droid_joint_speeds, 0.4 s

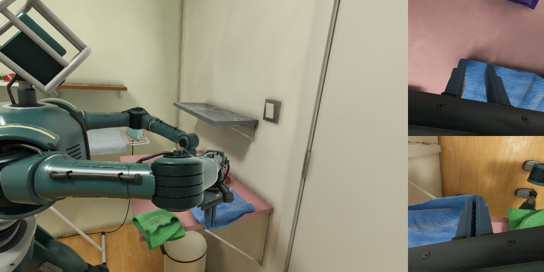R joints 97 35 -107 91 96 -77 -54, 500 -169 40, 0 -1 -100, -95 -31 0, 3. L joints 90 19 -98 82 91 -82 -31, 504 56 34, 0 0 -100, 100 -6 0, 28. Torso joints 331. Base. Camera 197 -732 490, 41 88 -26, 91 -41 7

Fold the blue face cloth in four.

[0.00, 0.00, 0.00, 0.00, 0.00, 0.00, 0.00, 1.00, -0.02, -0.02, -0.01, -0.03, -0.02, 0.02, -0.03, 0.74, 0.000, 0.000, 0.000, 0.000]
